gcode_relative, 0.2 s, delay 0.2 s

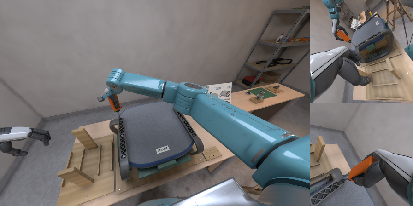R 590 64 397, 4 -1 -100, 90 43 3, 36, tips 12 23 123, 20 72 125, 5 74 125. L 424 371 386, 0 0 -100, -39 92 0, 50, tips 15 -14 124, 21 -79 125, 4 -79 125. Base. Head -17 41. Camera 102 -25 788, 72 -22 -66, -30 -95 0

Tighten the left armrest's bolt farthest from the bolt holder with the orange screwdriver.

T1 G91 G1 X0.0 Y0.0 Z0.0 A0.0 B0.0 C0.0 S21.1
T1 M100 (thumb) 2.4 0.6 0.0
T2 G91 G1 X0.0 Y0.0 Z0.0 A0.0 B0.0 C0.0 S50.0
